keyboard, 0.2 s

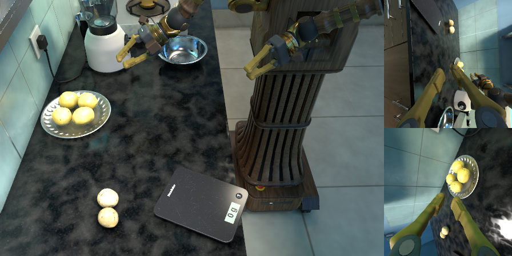R -208 630 890, -82 51 -27, 49 86 16, 16. L 176 628 832, -80 42 -44, -37 -91 -20, 16. Camera 825, 0 72 69, 100 0 0

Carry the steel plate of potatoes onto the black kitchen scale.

R> a12 f6 w3 k1 q1 j3 L> a11 f6 w2 k2 q2 j3
